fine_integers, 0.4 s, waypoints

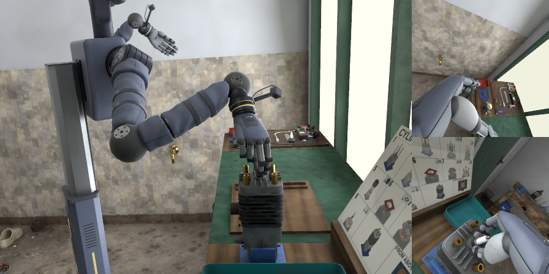R 229 -656 261, 1 -1 -100, -27 -96 0, 14, tips 14 31 124, 24 60 125, 6 59 125, -10 42 56, -22 42 51. L 479 371 554, 64 -54 -54, -44 -84 32, 96, tips 15 12 123, 21 -106 124, 4 -106 125, -13 -107 122, -28 -104 102. Base. Camera -273 -1347 576, 45 86 -26, 88 -48 -7
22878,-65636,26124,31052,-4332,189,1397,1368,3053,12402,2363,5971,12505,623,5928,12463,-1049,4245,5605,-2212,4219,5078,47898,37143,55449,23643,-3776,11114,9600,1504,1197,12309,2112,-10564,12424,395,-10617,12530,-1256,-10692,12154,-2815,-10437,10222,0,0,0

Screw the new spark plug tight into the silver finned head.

22880,-65753,26129,30739,-6686,17,0,1648,4650,11951,2198,5162,12253,564,5223,12164,-1024,4231,5632,-2156,4177,5105,47901,37103,55472,23648,-3780,11115,9600,1503,1195,12310,2112,-10563,12425,395,-10616,12531,-1257,-10692,12153,-2816,-10436,10223,-3,-4,2
